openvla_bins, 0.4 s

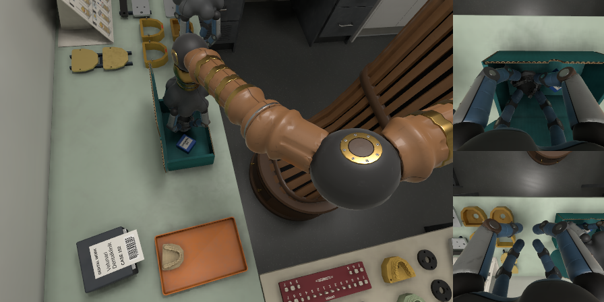R -89 -342 785, -12 40 91, -53 75 -40, 37, tips 0 -30 179, 26 0 179, 0 26 179, -26 0 179. L -131 -104 829, -18 40 90, 83 55 -8, 40, tips 0 28 175, 35 0 178, 0 -31 178, -35 -1 178. Base. Camera 1624, 12 -39 -91

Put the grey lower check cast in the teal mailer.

128 128 128 128 128 128 22 128 133 124 118 128 122 128 117 122 139 128 122 128 128 128 128 128 128 100 128 151 135 159 128 139 128 98 139 98 129 138 128 128 128
